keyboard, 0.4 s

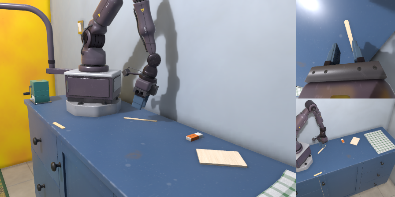R -27 228 847, -28 96 6, 33 4 94, 35. Camera 1098, 1 23 97, 100 -4 0

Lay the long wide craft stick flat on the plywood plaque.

> d8 f28 w12 i2 q6 j1
